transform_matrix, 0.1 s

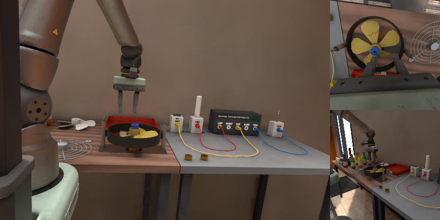R 402 -222 961, -1 1 -100, -19 98 1, 44. Base. Camera -460 -207 1130, 97 -18 -18, -17 -98 9
matrix: -0.981 -0.193 -0.005 0.402 -0.193 0.981 0.007 -0.222 0.004 0.008 -1.000 0.961; gripper: 0.044
base: 0.000 0.000 0.000

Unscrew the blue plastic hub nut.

matrix: -0.979 0.205 0.002 0.404 0.205 0.979 0.001 -0.247 -0.002 0.002 -1.000 0.952
